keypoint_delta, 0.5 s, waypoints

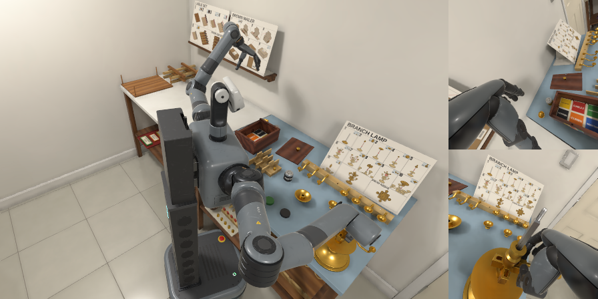R 503 805 510, -7 98 16, 88 -2 48, 0, tips 17 35 107, 25 55 109, 6 44 64, -13 42 57. L 158 542 1392, 1 100 0, -99 1 -13, 96, tips 17 13 122, 29 -106 123, 6 -107 125, -18 -107 121. Base. Camera 966, 3 63 77, 100 -5 0

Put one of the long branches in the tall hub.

R500503500501500501501500501t504518490i499482487m500500500r500499500 L501500500499500500499501500
